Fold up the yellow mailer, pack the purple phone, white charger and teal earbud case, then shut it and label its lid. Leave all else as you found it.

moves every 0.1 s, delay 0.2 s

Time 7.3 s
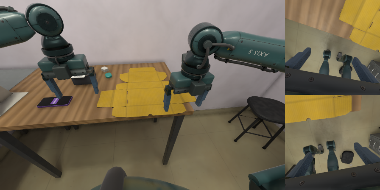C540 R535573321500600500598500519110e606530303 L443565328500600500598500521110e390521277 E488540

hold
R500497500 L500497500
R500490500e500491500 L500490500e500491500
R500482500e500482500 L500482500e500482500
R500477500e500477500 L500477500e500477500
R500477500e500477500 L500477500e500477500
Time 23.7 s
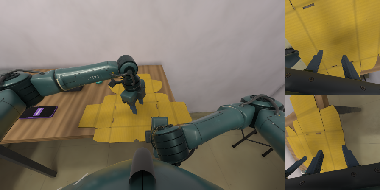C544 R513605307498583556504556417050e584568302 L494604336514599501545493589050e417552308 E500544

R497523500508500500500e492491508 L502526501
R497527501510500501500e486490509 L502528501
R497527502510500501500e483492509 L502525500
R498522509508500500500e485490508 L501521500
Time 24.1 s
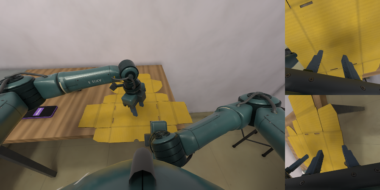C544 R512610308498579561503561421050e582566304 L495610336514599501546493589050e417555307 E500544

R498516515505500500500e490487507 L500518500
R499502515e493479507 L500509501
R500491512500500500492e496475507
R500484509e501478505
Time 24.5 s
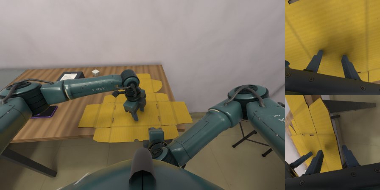C544 R511619311497571571503571429050e576561307 L495618336514599501546493589051e418559307 E500544

R500482507500500500480 L500507500
R499484507
R499488507501500500481
R499492507
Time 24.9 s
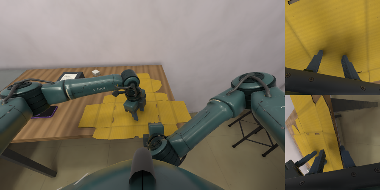C544 R511614315497571570503570429034e575553310 L495618337514599501546493589050e419559307 E500544

R500495505500501500488
R500498503499501500500
R500501500499500500491
hold
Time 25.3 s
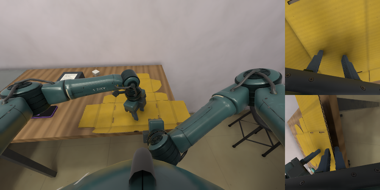C544 R511611316497571570503570429009e576550310 L495618337514599501546493589050e419559307 E500544

hold
hold
R500502500497500500500 L499502499
R500501501494500500500 L496483501501502498500
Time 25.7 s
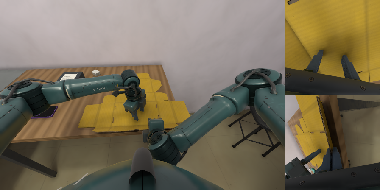C544 R511611316497571571503571429003e576551310 L495618337514599501546493589050e419559307 E500544

R500500502489500500500 L488465505502506497500
R500498505480500499500 L474464514504512495500
R500496507472501498500 L461476522505518493500
R500496509469501498500 L454486526506521492500
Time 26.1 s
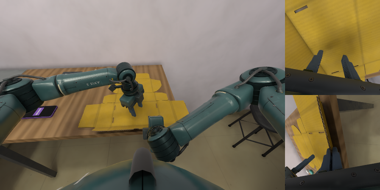C544 R511610317498577563504563423003e578549309 L491609338517599502551490585050e416556307 E500544

R500497509469501499500 L454489526506522491500
R500499510469501499500 L453490526506522491500
R500500510470501499500 L454492526506522491500
R499501511469501499500 L455497528505522489500
